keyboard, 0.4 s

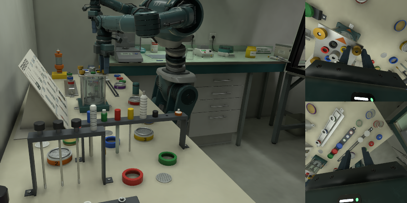R -358 120 1716, 0 100 0, 23 0 97, 34. L -208 253 1172, -1 100 0, 56 1 -83, 34. Base. Camera 449, 2 32 95, 100 -5 0

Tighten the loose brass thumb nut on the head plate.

L> q45
